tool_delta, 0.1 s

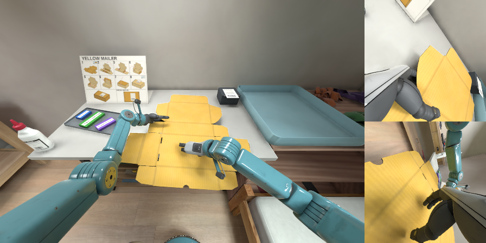R 51 493 342, 6 83 55, -98 -6 20, 66, tips 15 6 124, 21 87 126, 4 87 125. L -94 462 541, 98 14 15, 20 -70 -68, 66, tips 15 -6 124, 21 -87 126, 4 -88 126. Base. Head 0 42. Camera 1429, 0 67 74, 100 0 0

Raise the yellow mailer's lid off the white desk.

R509498516501500499499t500500500i500500500m500500500 L500501500500500500501t500500500i500499500m500500500 B500500500 E501500
